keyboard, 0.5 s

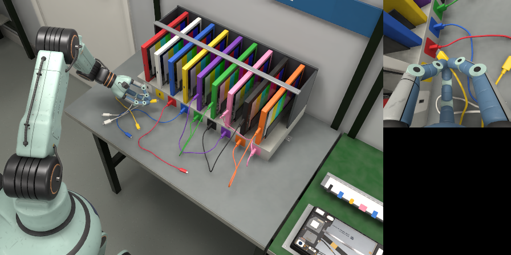R -184 1138 1030, 83 54 -14, -55 76 -35, 1, tips 0 -7 146, 8 4 147, -8 4 147. Base. Camera 1205, -1 79 62, 100 1 0

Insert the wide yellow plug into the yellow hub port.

> a1 r9 w1 k15 q12 l5 x1
